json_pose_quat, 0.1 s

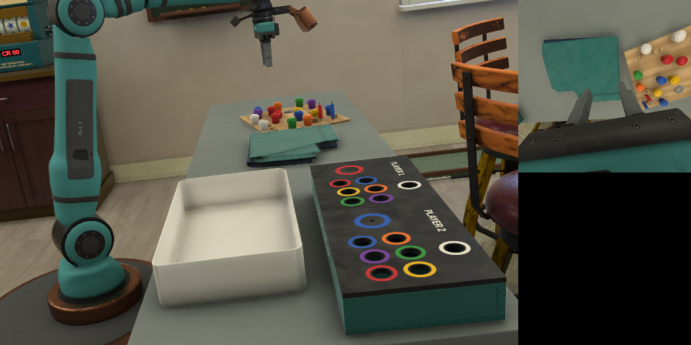R 669 262 1003, 0 -1 -100, 0 100 -1, 45. Base. Camera 393 -1473 1238, 11 94 -32, 98 -16 -12
{"arm": {"position": [0.669, 0.262, 1.003], "rotation": [0.002, 0.000, -1.000, 0.004], "gripper": 0.045}, "base": [0.000, 0.000, 0.000]}

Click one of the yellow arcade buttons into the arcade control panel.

{"arm": {"position": [0.706, 0.330, 0.989], "rotation": [0.002, 0.000, -1.000, 0.001]}}
